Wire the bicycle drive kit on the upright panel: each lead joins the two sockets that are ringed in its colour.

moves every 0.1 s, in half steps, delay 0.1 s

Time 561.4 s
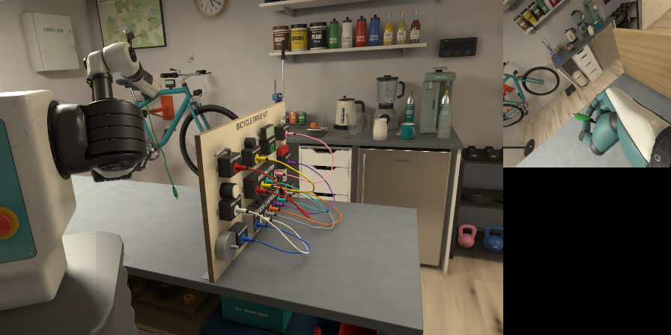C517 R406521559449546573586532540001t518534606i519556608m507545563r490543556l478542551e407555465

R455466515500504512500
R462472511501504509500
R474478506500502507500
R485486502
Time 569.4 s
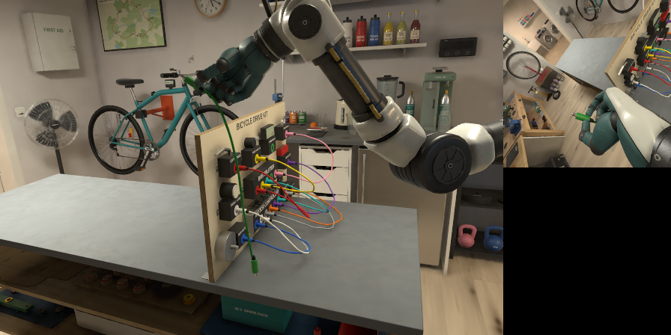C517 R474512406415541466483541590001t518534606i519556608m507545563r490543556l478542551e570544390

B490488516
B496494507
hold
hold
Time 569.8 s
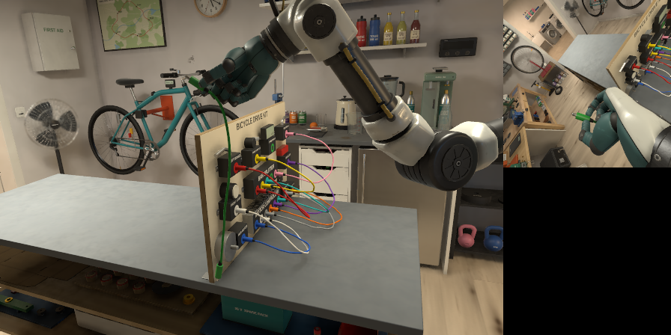C517 R477512402417541462479540589001t518534606i519556608m507545563r490543556l478542551e573544392

hold
hold
hold
hold
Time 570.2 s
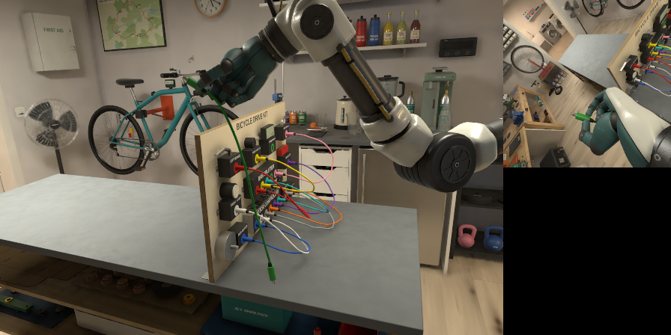C517 R476513402417541462479540589001t518534606i519556608m507545563r490543556l478542551e573544392

hold
hold
hold
hold
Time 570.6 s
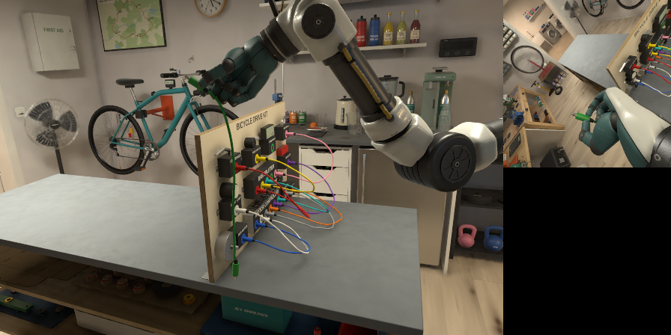C517 R476513402417541462479540589001t518534606i519556608m507545563r490543556l478542551e573544392

hold
R503498498
R503510498e498512501
R502528499e498530501
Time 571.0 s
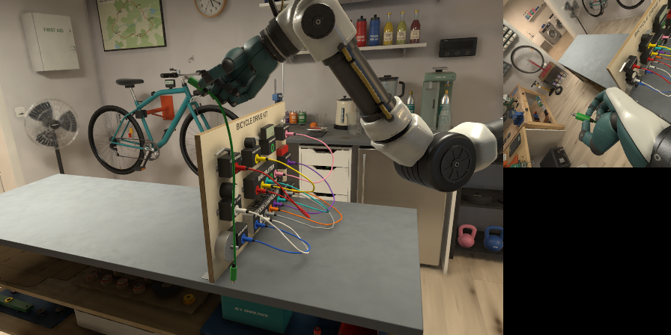C517 R476513402417541462479540589001t518534606i519556608m507545563r490543556l478542551e573544392

R501546497e498548501
R501550497e497552499
R502542496e496548500
R505532497e493542500
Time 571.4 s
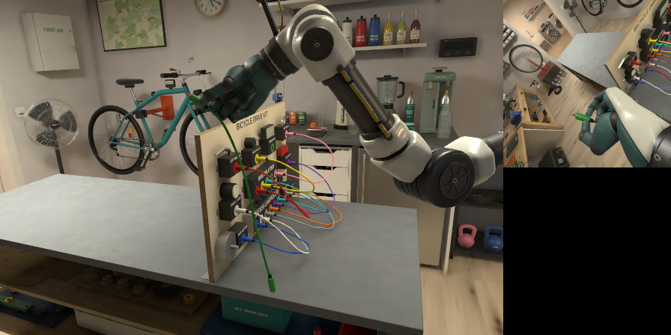C517 R476521402417541462479540589001t518534606i519556608m507545563r490543556l478542551e573552392

R505516497e491530501
hold
R505492497
hold
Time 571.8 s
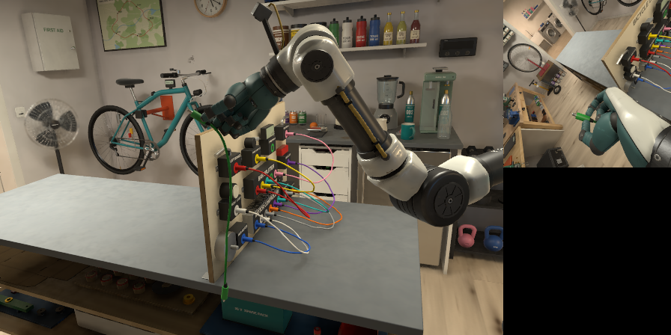C517 R476527402417541462479540589001t518534606i519556608m507545563r490543556l478542551e572559392

hold
hold
R503498501
R513498511504502500500
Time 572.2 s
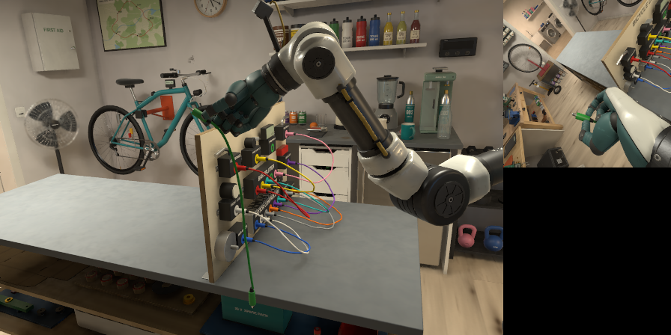C517 R476526402417541462479540589001t518534606i519556608m507545563r490543556l478542551e572559392

R527498521507504500500
R537500531510506501500
R545500536512508500500
R556500546516510500500
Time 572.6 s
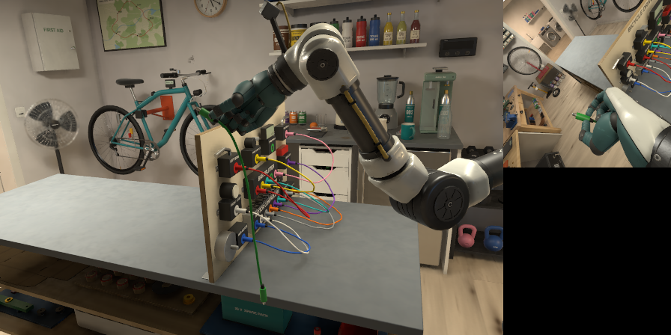C517 R480526406416542465481537591001t518534606i519556608m507545563r490543556l478542551e572562392

R566500556518510499500
R577502566521512499500t500505498i501495498
R585504572522514498500t500506497i501494497
R591504574523516500500t500507496i501493496
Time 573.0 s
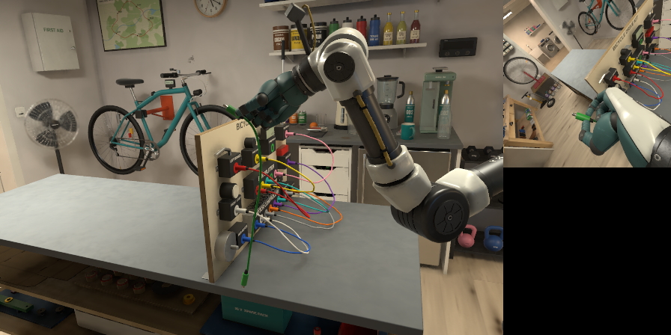C517 R492527418414545476487526596001t518534606i519556608m507545563r490543556l478542551e574569394

R594504575523516500500t501508496i502492496
R594504575525516499500t501509496i502491495
R591506574527516498500t501510495i502490494
R590506577527518498500t501511495i501489494
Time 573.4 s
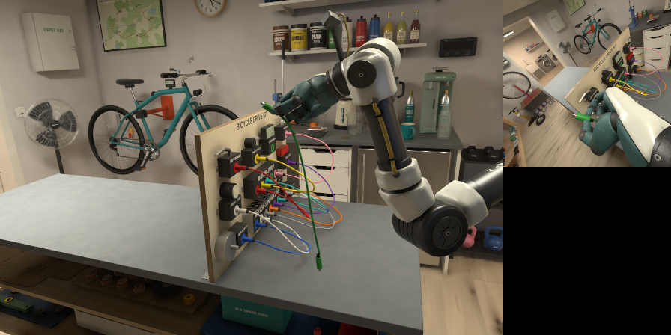C517 R510528434413548492497511599001t517535606i519556608m507545563r490543556l478542551e577578398

R587506576527518498500
R587506579527518498500
R587508579528518497500
R583508581530520496500t502509495i502491495
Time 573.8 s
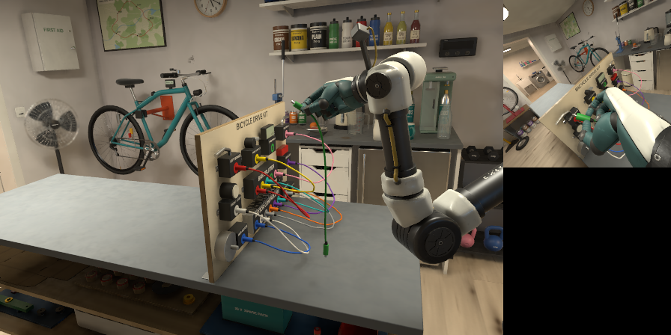C517 R527530450413549511509492599001t517535606i519556608m507545563r490543556l478542551e580586408

R581508580532522495500t501506497i501494497
R578508579534522494500t501505498i501495498
R577508578535522493500
R569508573535522493500i501495497
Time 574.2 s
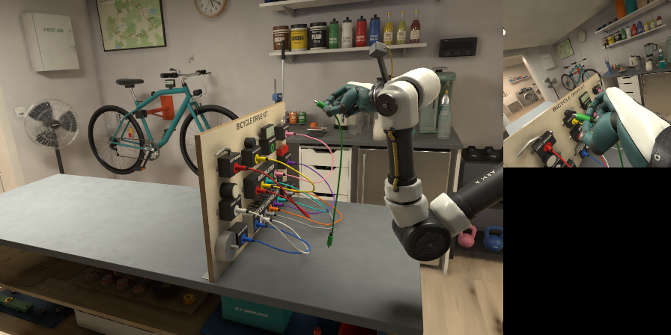C517 R543533467418546533522471593001t517534606i519556608m507545563r490543556l478542551e588596427

R563512567534524491500
R551522562533524489500
R539536558531522489500
R513562553522518489500
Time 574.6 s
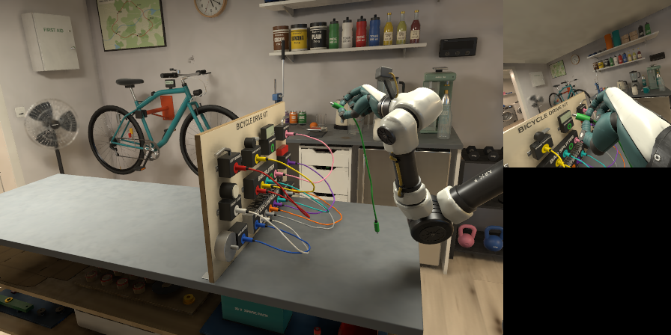C517 R555536483427540556533449580001t517534606i519556608m507545563r490543556l478542551e608602456

R488584547509512492500
R472600543495506491500
R465600542484500493500
R461592547473500493500t501506497i501494497
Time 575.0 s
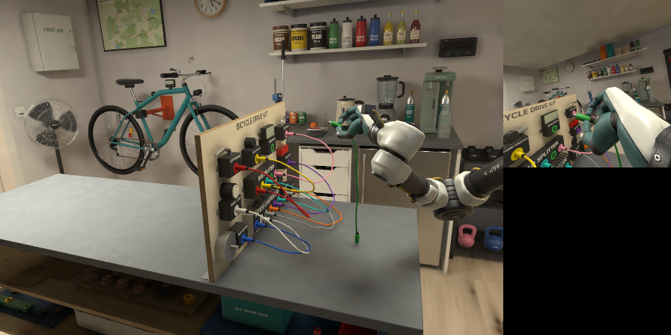C517 R555551493435539565536441572001t517534606i519556608m507545563r490543556l478542551e630598474

R457582553465500496500t501507496i501493496
R458564555459502494500t502508496i502492496
R461552556458502492500t502509495i502491495
R468542552458504492500t502510495i502490494
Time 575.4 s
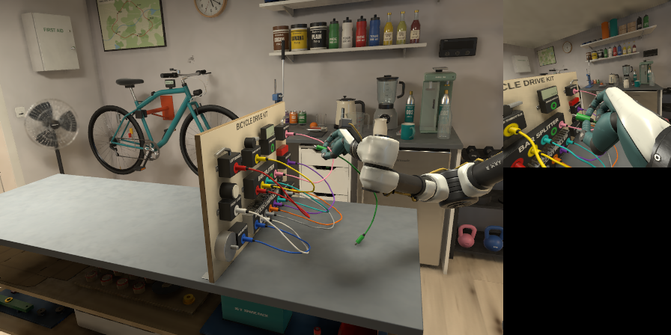C517 R547569504437555555534456583001t517534606i519556608m507545563r490543556l478542551e635592480

R472538547460508491500t501511495
R476538542460510491500
R479540538460510491500
R481540539460510491500
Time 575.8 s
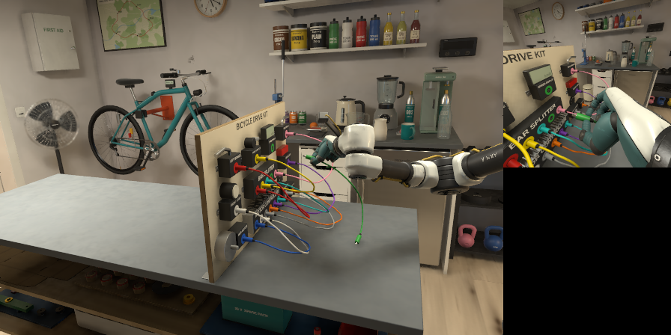C517 R542579514442571540536479591001t517535606i519556608m507545563r490543556l478542551e631585484

R483540538460510491500
R481542539463512492500
R478544537466514490500
R464546533474510492500
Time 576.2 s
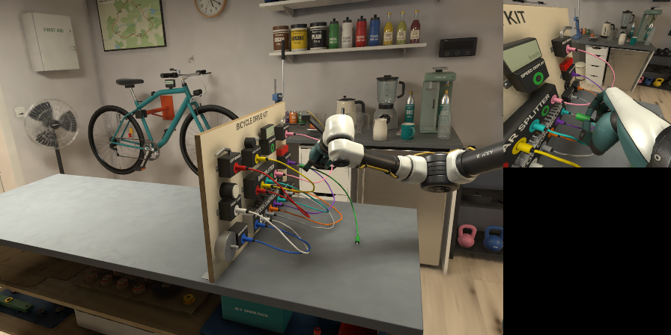C517 R538588521449583523542501591001t517535606i519556608m507545563r490543556l478542551e625583483

R452542529485506495500
R451534523
R456522517
R468512512
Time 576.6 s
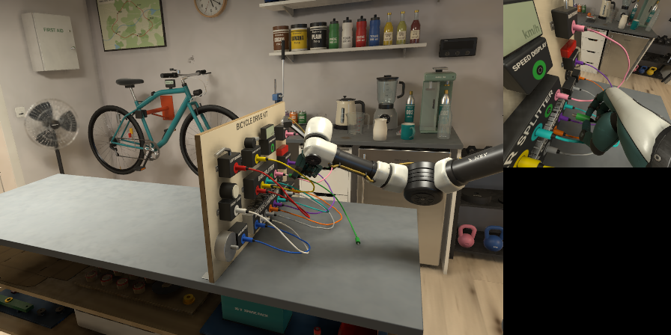C517 R530597527454588513547512587001t517535606i519556608m507545563r490543556l478542551e610586474

R475504508
R486500504503500501500t502509496i502491495
Rt502505498i501494497
Ri501495497
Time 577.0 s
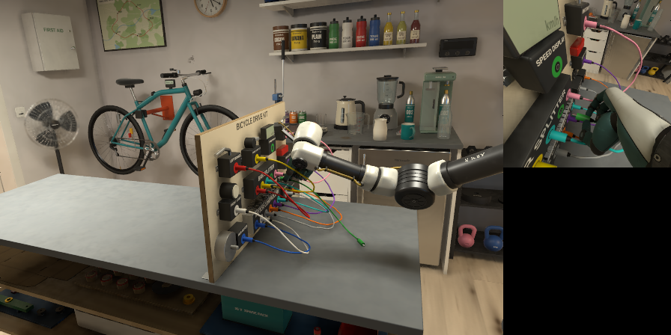C517 R524599530454588514547511588001t517535606i519556608m507545563r490543556l478542551e603586469

Rt501505498
hold
R503496498
hold
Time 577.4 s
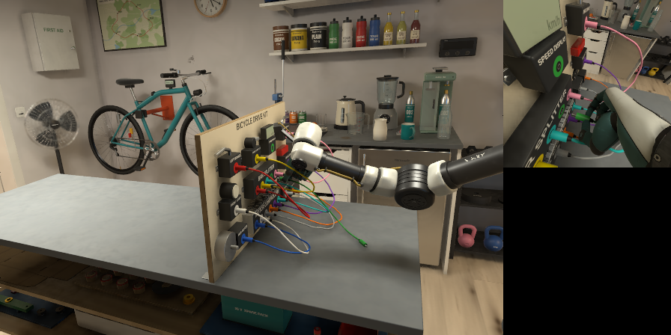C517 R524600530454587515547510588001t518534606i519556608m507545563r490543556l478542551e603586468

hold
R502496499500502500500
R493494504500508500500
R481492504499514498500
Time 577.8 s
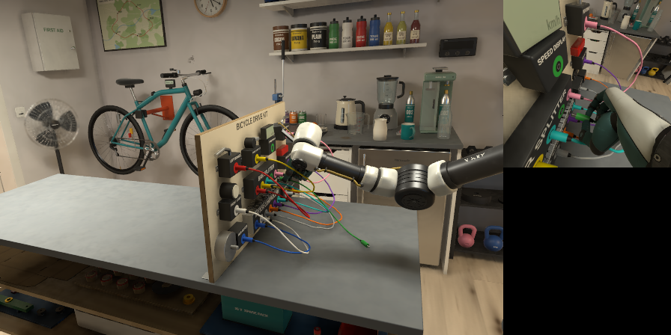C517 R524600530454587515547510587001t518534606i519556608m507545563r490543556l478542551e603586468

R479492503
R482496501
R488496503
R490494503
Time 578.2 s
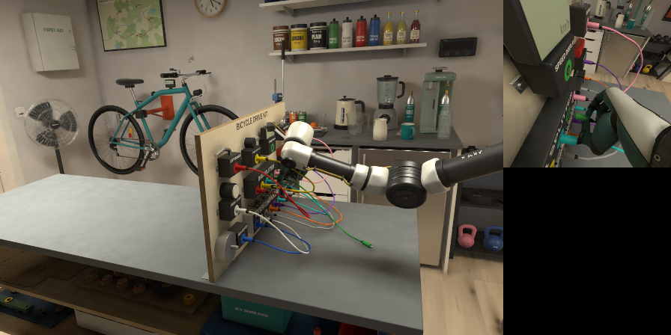C517 R520599531456588517553510584001t518534606i519556608m507545563r490543556l478542551e595582464

R491494505
R492496502
hold
R496498498t502506497i501493497
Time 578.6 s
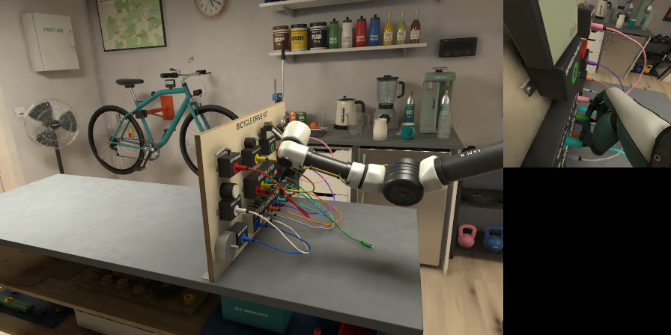C517 R518599532456588517553510584001t517534606i519556608m507545563r490543556l478542551e592580463

Rt502507496i501492496
Rt503509496i502491495
hold
R491498501t503516491i503485490m500500501r500500501
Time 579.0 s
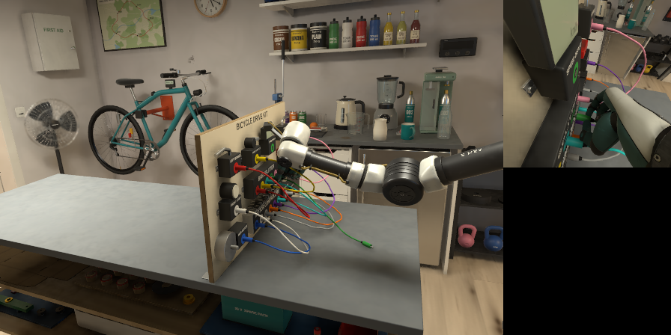C517 R518599532456588517553510584001t517535606i519556608m507545563r490543556l478542551e592580463

R483496503t504522486i504479484
R476494503t505523485i504478483
R473494502m500500499
R476494503i505478484r500500499
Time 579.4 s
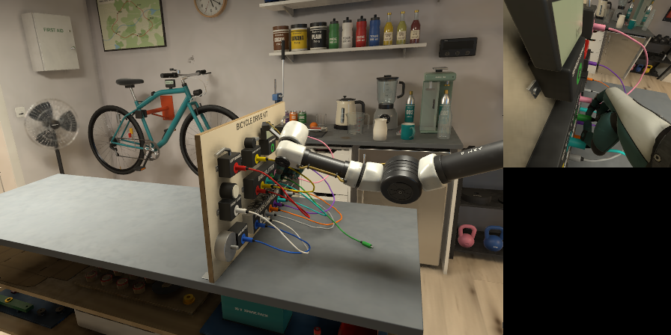C517 R517599533456588517553510584000t515536605i519556608m507545564r490543556l478542551e590577461

Rt506522486
R488494500
R496496500
R500496500
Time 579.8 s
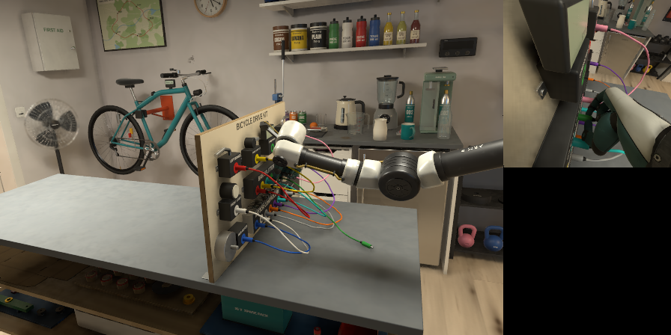C517 R516599533456588517553510584000t514536605i518557608m507545563r490543556l478542551e588575460

hold
hold
hold
R499496498t503512494i502487493
R502496496t500500499i500499500
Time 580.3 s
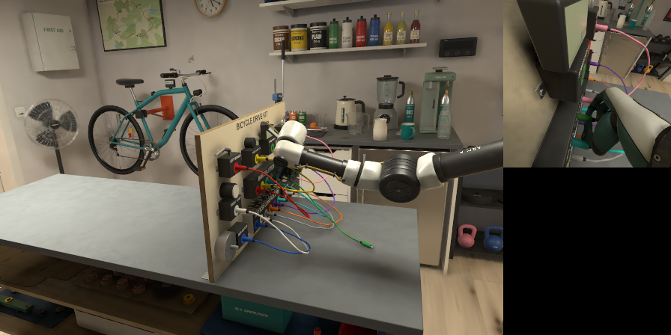C517 R516599533456588517553510584000t514536605i519557608m507545563r490543556l478542551e589577461

Rt499498500i499502500
Rt499496500i497504499
R502494496t501493501i499508499m500499503r500499502l500499501
R504494495t503492501i498508499m500499507r500497503l501498505
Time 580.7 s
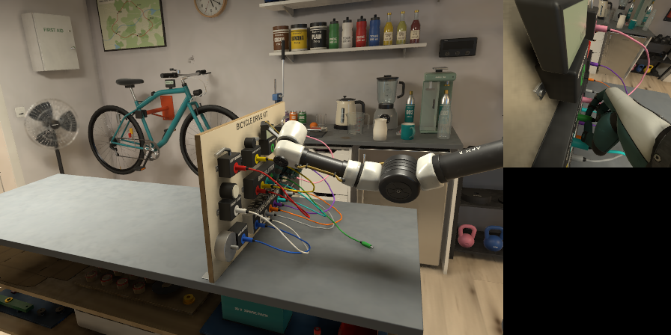C517 R516598533455588517553510584002t514535605i519558608m507545563r490543556l478542551e590577462

R506492494t503491502i498507500m500499509r500498506l500499503
R509492495t503493502i498505500r500499504l501499506
R514480496m499500505r500500503
R520466495t501503500r500500502l501499504
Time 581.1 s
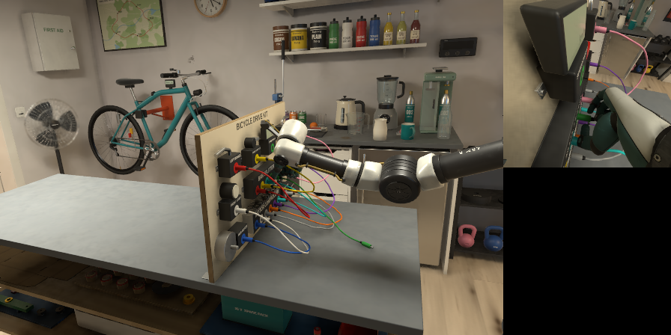C517 R516598533455588517553510584013t517526606i517566607m507543571r490540561l478540555e590577462

R530446487t500504500i500499501r500500502
R539432484499496498500t499501499i500499500r500500504
R543434486495484496500t500504498i501495498m500500499r500500501l500500499
R539446491491470493500t499500500i500499500m500500501r500500502l500500501
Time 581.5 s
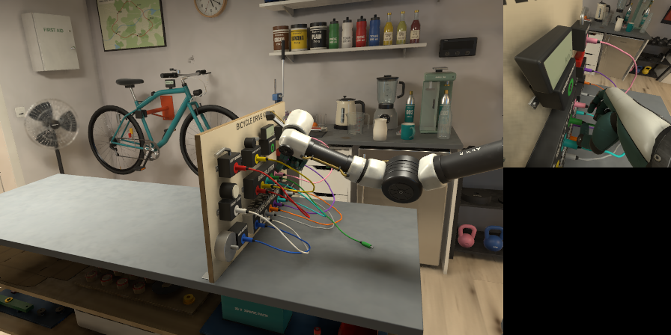C517 R521589531456588517552510585012t518528607i517567608m506543574r490540564l479539559e594579465

R530462496490462492500
R522472498490460492500
R515478498490460492500t500499500
R512480497491460493500
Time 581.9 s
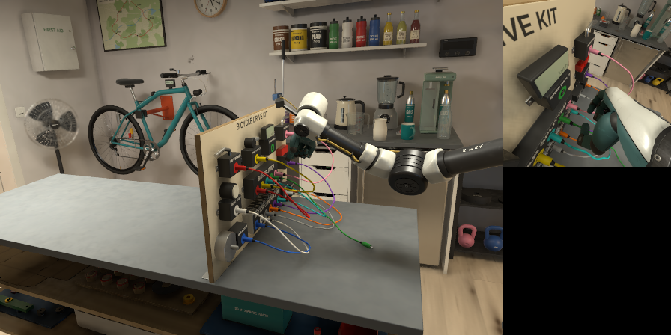C517 R527581530458591502533513594011t517529606i517566608m506543574r490540566l479539560e602577474

R512480497491460493500
R512482497491460493500
R513486499491462496500
R512488497491462496500
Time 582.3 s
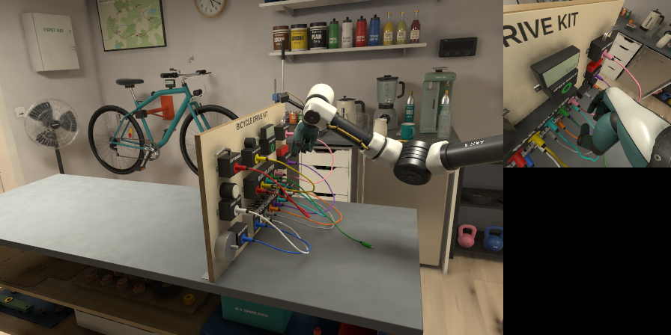C517 R529579529464592486507518598011t517528606i517566608m506543574r490540566l479539560e608572481

R512488497492462498500
R511490496492460498500
R513492495492460498500
R513494495492460498500
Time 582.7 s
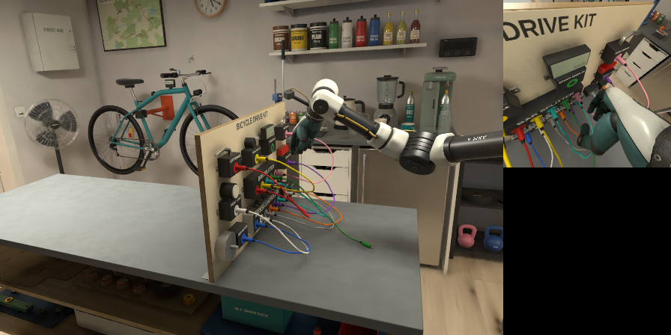C517 R531577528472592472481524595011t517528606i517566608m506543574r490540566l479539560e614567487

R513496495493460500500
R515498493493460500500
R516500492494460501500
R515502491492460502500
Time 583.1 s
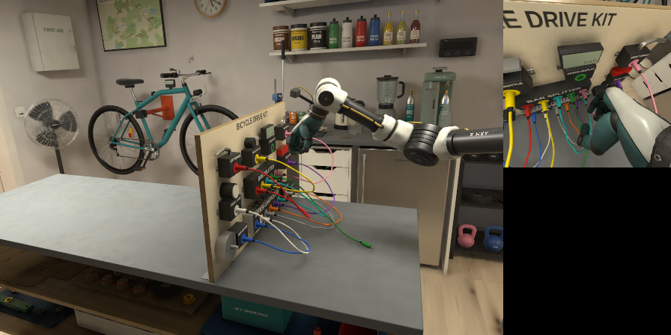C517 R534577527483590461457529585011t517528606i517566608m506543574r490540566l479539560e618563490

R517504490493462504500
R516506488493462504500
R519506489493462504500
R520508486493460504500
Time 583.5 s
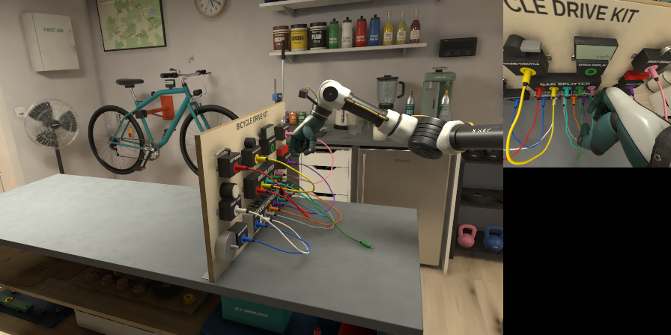C517 R537578526493588453435531569011t517528606i517566608m506543574r490540566l479539560e622559492

R521510485494460506500
R523512484494460506500
R526512485493462509500
R526514482493462509500
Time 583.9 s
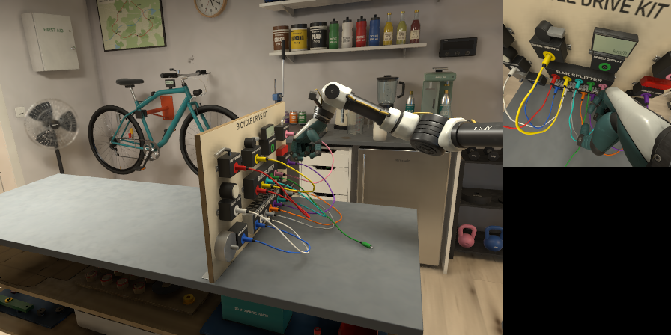C517 R541581523503586449418532547011t517528606i517566608m506543574r490540566l479539560e624557494

R528518481495462508500
R527518479495460508500
R529522478493460509500
R529524478495462510500
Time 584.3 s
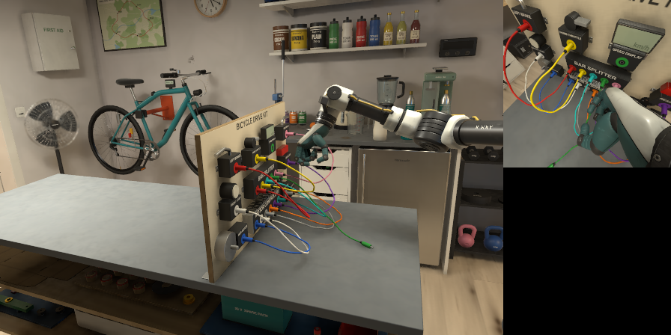C517 R546585520513584447407528523011t517528606i517566608m506543574r490540566l479539560e626555495

R533528478495462510500
R535528477495462510500
R537532476495462510500
R536536474496462512500
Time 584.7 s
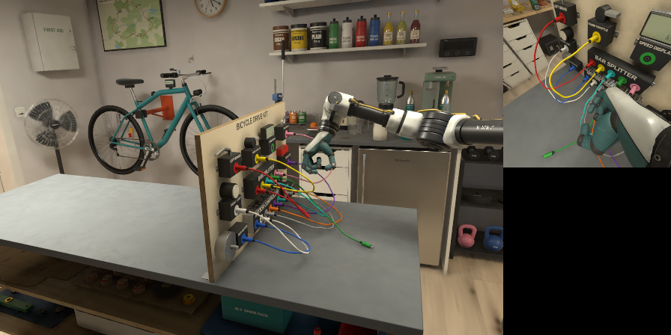C517 R552590517521583448403522496011t517528606i517566608m506543574r490540566l479539560e628555495

R537544473496462512500
R539550472496462512500
R543558470498462513500
R543566467498462513500
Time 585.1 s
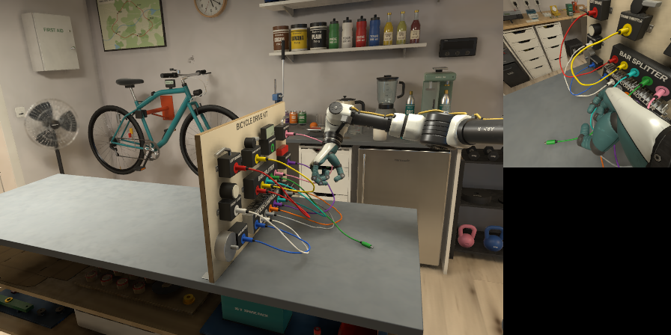C517 R559600512527583452406514470011t517528606i517566608m506543574r490540566l479539560e631556496

R545576466499464514500
R542580465498468515500
R535570470500478512500
R527556475501484509500
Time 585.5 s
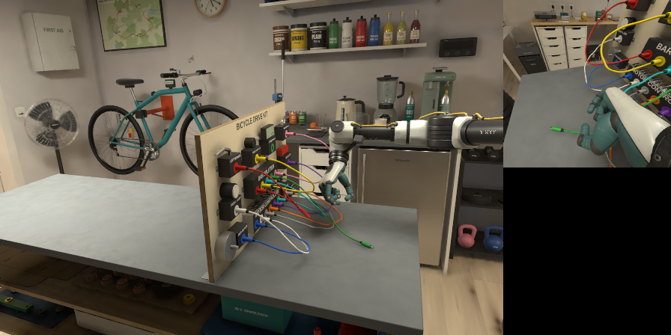C517 R567615507530586458415505448011t517528606i517566608m506543574r490540566l479539560e635557496

R521540480501490506500
R516530484501492506500
R510514489
hold
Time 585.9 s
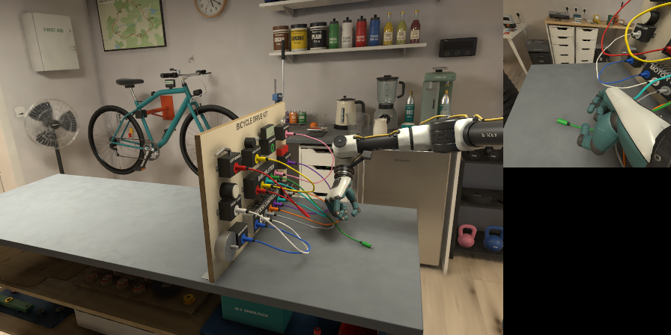C517 R571625503529587461420500441011t517528606i517566608m506543574r490540566l479539560e637559496

R502496496
hold
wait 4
R503496493
hold
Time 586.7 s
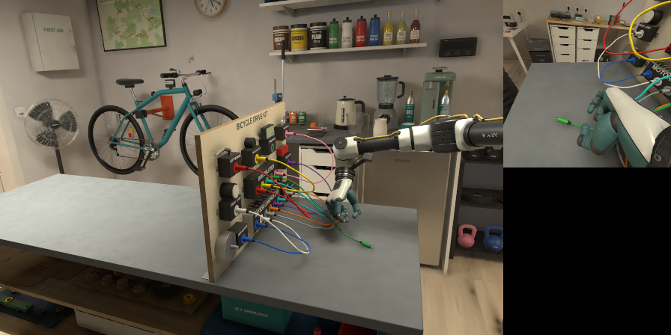C517 R571626503529588461420500440011t517528606i517566608m506543574r490540566l479539560e637559496

hold
hold
R516508481497496499500
R531522465495494499500
R539534453495494499500
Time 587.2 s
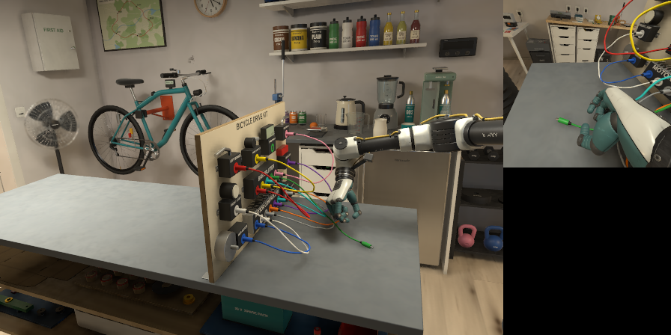C517 R572626502529587461420500440011t517528606i517566608m506543574r490540566l479539560e638558497

R535534453
R526542461503500501500
R516546472505504501500
R507538484
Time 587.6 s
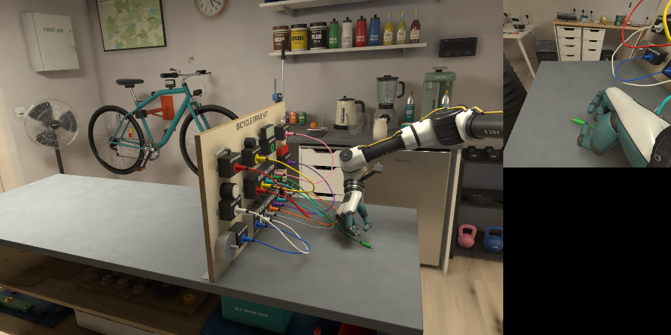C517 R578634494531586460422499437011t517528606i517566608m506543574r490540566l479539560e639552498

R503524493
R501512497
R501510497
R501508497
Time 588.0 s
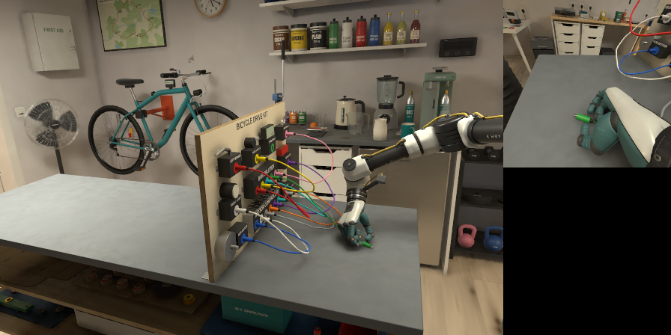C517 R579641493530587461421500439011t517528606i517566608m506543574r490540566l479539560e642558497

R502508496
hold
hold
hold
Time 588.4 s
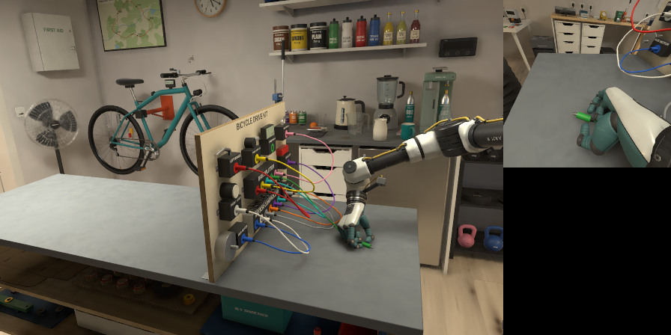C517 R579642492530587461421500439011t518528606i517566607m506543574r490540566l479539560e642561497

Rt500505500i501495500
hold
hold
Ri500496501
Ri500496501
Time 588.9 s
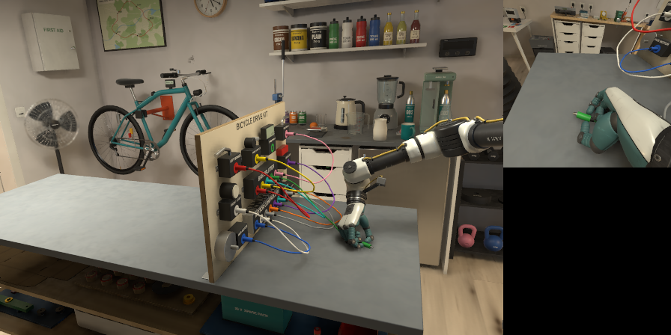C517 R579643492530587461421500439005t518532606i519562607m506543574r490540566l479539560e642561496

Rt499498501i500496501
Rt499496500i500495500
R503502498i500495500
Ri501495500
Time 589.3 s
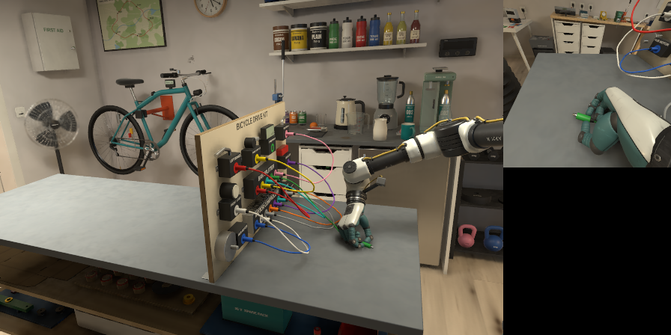C517 R578642492530587461421500439004t518532606i519558608m506543574r490540566l479539560e642561496

Rt500499501i500498500
Rt500502500i500499499m500500499l500500499
Rt500505499i500497498m500500497r500500498l500500497
Rt500506498i501495497r500500497
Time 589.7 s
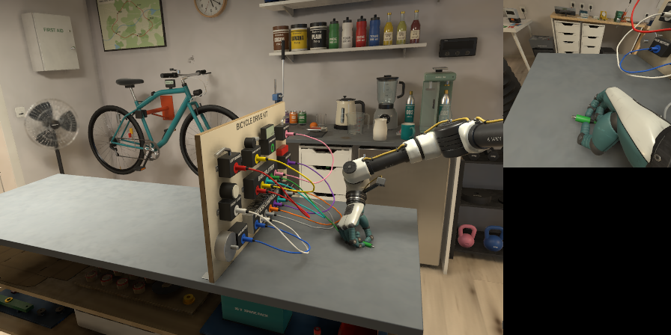C517 R578643492530587461421500439004t518530605i519555607m506543574r490540566l479539560e642561496

R503500498t500505499m500500497l501500497
Rt500505498i501493497m500500497r500500497l501501498
Rm500500497r500500497l501501498
hold
